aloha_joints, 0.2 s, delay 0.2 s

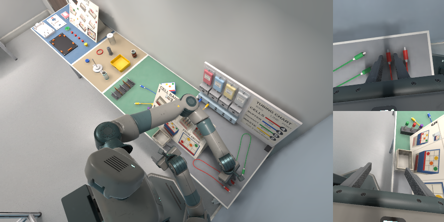R joints 21 3 -65 133 -142 97 -15, 250 182 963, -10 62 -77, 97 23 5, 104. L joints 72 5 -103 94 -117 58 22, 518 -163 865, 10 -33 -94, -96 -29 0, 32. Torso joints 824. Camera 190 -171 2148, 17 42 -89, 85 -52 -8
[1.251, 0.091, -1.803, 1.634, -2.050, 1.019, 0.390, 0.25, 0.362, 0.050, -1.129, 2.323, -2.472, 1.700, -0.261, 0.82, 0.824]

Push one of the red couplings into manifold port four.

[1.248, 0.090, -1.804, 1.630, -2.051, 1.017, 0.389, 0.03, 0.363, 0.051, -1.128, 2.322, -2.470, 1.700, -0.262, 0.82, 0.824]
